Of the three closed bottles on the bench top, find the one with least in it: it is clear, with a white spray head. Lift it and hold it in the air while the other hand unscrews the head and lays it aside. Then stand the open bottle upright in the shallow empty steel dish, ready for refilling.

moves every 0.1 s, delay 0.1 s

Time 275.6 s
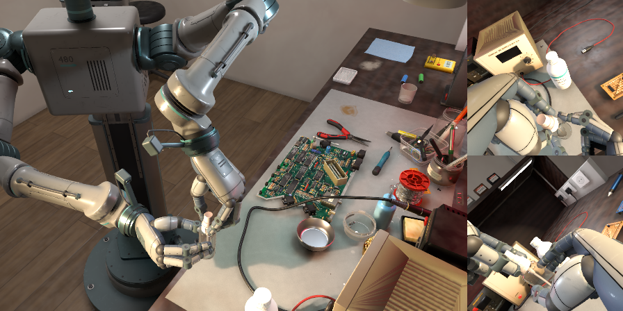C540 R487645363600502508508500400024t514529621i523567622m507568622r492528565l483531557e361650422 L488635362474596490413482546012t506466620i524440622m507437623r492471564l483469556e510575460

L499500502501486501500t521466481m498521489
L500500502501486501500t521467482i496520493m503517492
L500500502501486501500i495523491m505512494
Rt505532485m498480491 L500500502501486501500t521470483i495524491
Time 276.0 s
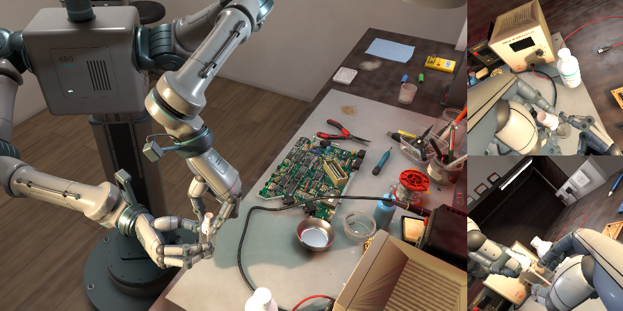C540 R487645363600502508508500400024t516530621i523569623m507569623r492528565l483531557e361649422 L488635362475596486406480528007t509462619i524436623m504444621r492471564l483469556e506573458

L499500501501486501500t519471483i496527490m501510495
L499500500500486501500t513474486i500529490m500508497
Rt497531485i499477494m499483493 L499500499500487501500t499480488i501516494m500505498
L500500499500485501500
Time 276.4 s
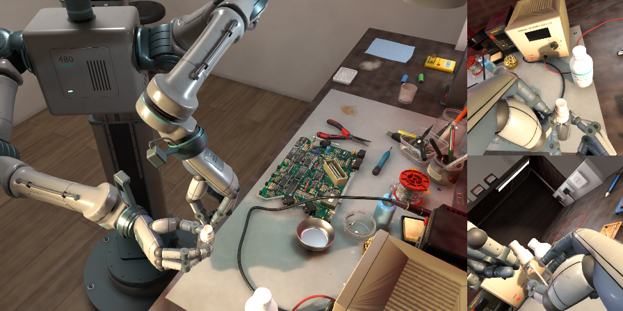C540 R487645361600502506506501400023t523531621i522571623m506566622r492528565l483531557e361649422 L488635363477596482403478510000t522452616i520444621m506456615r492471564l483469556e504572456

Rt494530485m500484493 L499500500500478502500t494506506i503499500m501492508r499497514l499498515
L497500500500469503500t495506506i501496501
L496500500499465503500
Rt494530485i498478494 L496500499499466502500t498500500i500498501m500496502r500499502l500499504
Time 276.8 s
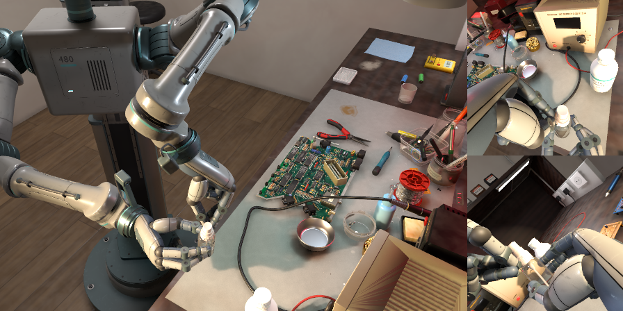C540 R487645362600502506506501400023t520531621i524571623m506568622r492528565l483531557e361650422 L487635363483595472409474466000t517453620i524440622m506453621r491468578l482468569e497570450

L498500499500479501500t499497499i499503499m500499500r500501498l501500499
L500500499t499496499i499504499m500501500r500501496l501501497
Lt500496499i499504499m500501500r500501496l501501497
Lt500495498i499505499m500502500r500501496l501500497
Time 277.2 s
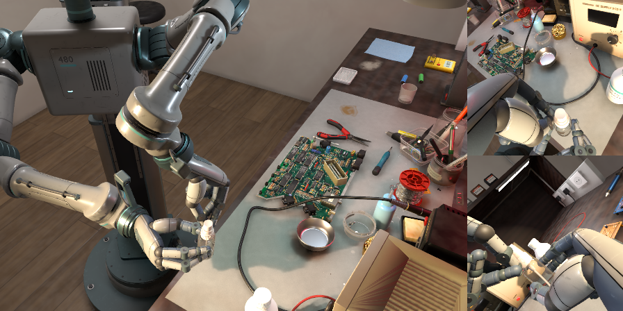C540 R487645362600502506506501400024t517531621i524571623m506569622r492528565l483531557e361650422 L487635363488595470418473450000t517451620i523441622m506453621r491469576l482468568e494571447

Rt497530486m499481492 Lt500494497m500502499r500501496l501500498
R500500500500500500500 L500500500500500500500t500493496i499506498r500501496l501500498
R500500500 L500500500t500492496i499506498m499503498
Li499506498r500500497l501500499
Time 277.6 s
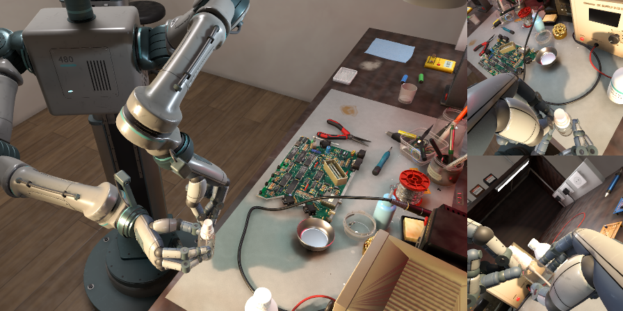C540 R487645361600502506506502400024t515530621i523570623m505569622r492528565l483531557e362649422 L487635364488595470418474449000t517451620i523442622m506454621r491470572l482469565e494571447

Lt500490495i499507498m500504498
Rt499531485i498481495 Lt501489495m500504498
Lt501489494i499508498m500505498r500500498l501500500
Rt498529487i499482495m500482493 Lt500494497i499504499m500500499r500500499l501500501
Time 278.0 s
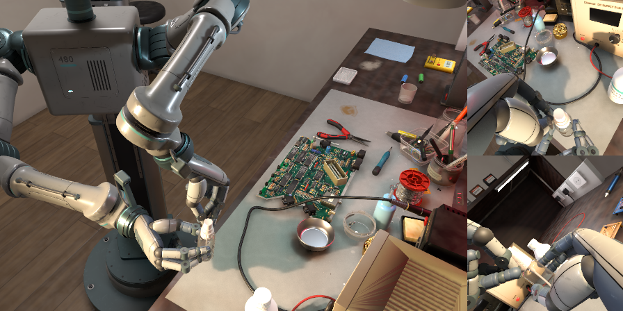C540 R487645361600502506506502400024t515530621i523569623m505569622r492528565l483531557e361649422 L487635364488595470418474449000t517450619i523442622m506454620r492470571l482469563e494571447

Lt499511501i500494501m501487502r500500503l500500504
Rt498527488i499483496m500483493 Lt498527503i501485501m501475504r500499503l500500505
Lt498529503i501486501m501475503r500499503
Rt498526488i498484496 Lt499528503i500486500m501482501r500499503l500499504
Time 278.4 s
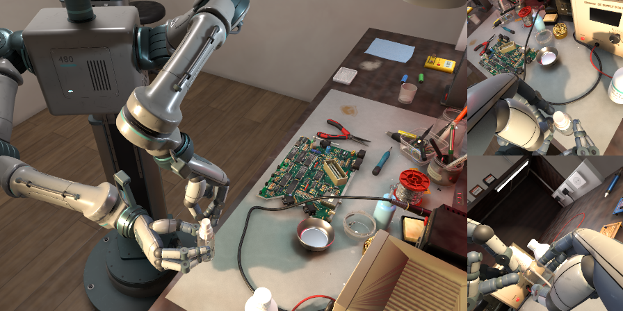C540 R486645361600502506506502400024t513530621i524568623m506569623r492528565l483531557e361649422 L487635364488595470418474449019t514467621i524430624m507434624r492469574l482469567e494571447

Rt500526489 Lt501520501i500494499m499489499
Rt506528489i498489497 Lt500507500r499500502
Lt500501500r500500502l500499502
Rt509528489 Lr500500501
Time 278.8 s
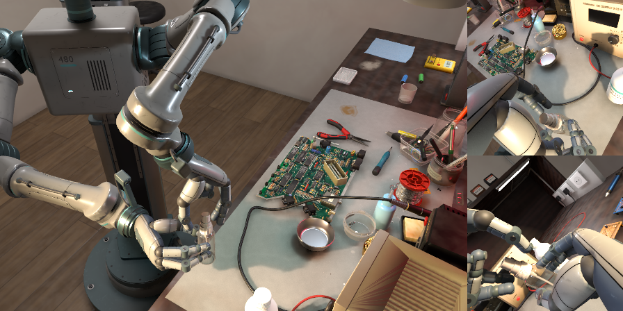C540 R487645362600502506506501400024t508529621i524566622m506569622r492528565l483531557e361649422 L487635363488595470418473450044t515483622i524424623m506424623r491469577l482468570e494571447

hold
hold
hold
Rt507529488m499484494 L499494501500501500500
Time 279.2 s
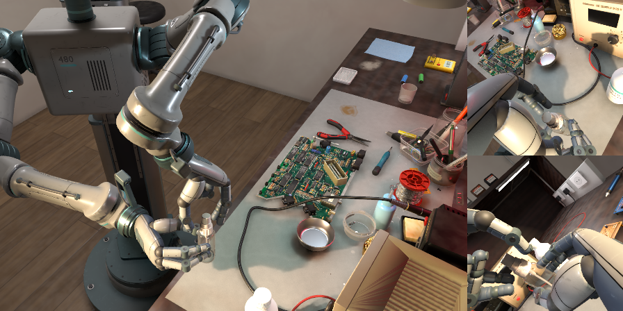C540 R487645362600502506506501400024t511528621i524566622m506568622r492528565l483531557e361650422 L487635363488595470418473450042t515481622i524424623m506424623r492469578l482468570e494571447

L498485503499503499500
L499483503497507498500
L501488503495511497500
L502493501494514496500
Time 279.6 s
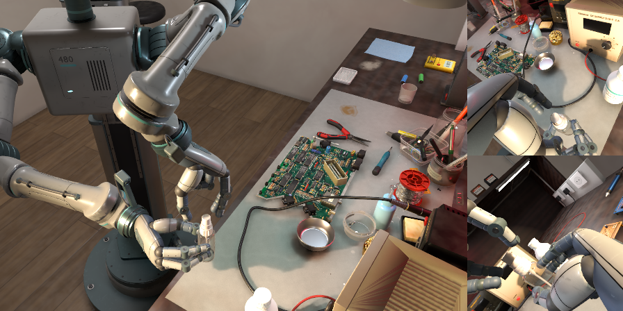C540 R487645362600502506506501400024t512528622i524567622m506568622r492528565l483531557e362650422 L487630364488594468413474457042t515481622i524424623m506424623r492469578l482468570e495568450

L503495500494515495500
Rt507529488i498488497 L503496500494516495500
L503496501494515495500
L503495501494515495500
